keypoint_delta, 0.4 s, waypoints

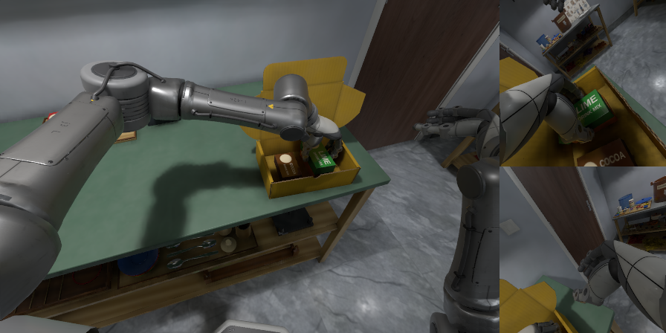R 393 336 415, -50 48 72, 82 1 57, 37, tips 14 24 134, 25 77 135, 6 78 136, -11 78 131. L 200 508 469, 0 100 0, -98 0 -22, 56, tips 12 -13 134, 25 -85 135, 7 -85 136, -11 -85 131. Base. Camera 561, 0 76 65, 100 0 0

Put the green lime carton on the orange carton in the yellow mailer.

R500500500497500497504500503t500500500m500500500r500501500 L500481500490499498510499502t499505500i500492500m500492500r500492500 B500500500
